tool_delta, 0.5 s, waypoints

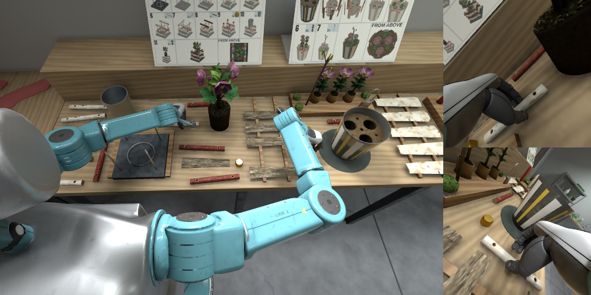R 311 752 444, 4 100 0, 100 -4 2, 27, tips 15 26 124, 21 67 126, 4 68 125. L -168 770 579, 1 100 4, 0 4 -100, 18, tips 15 -29 125, 21 -62 126, 4 -63 126. Base. Camera 787, 0 86 51, 100 1 0

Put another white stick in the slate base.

R500499519500500499491t500501500i500495500m500490500 L499499502500500500484t501486496i499510497m500504498 B500500500
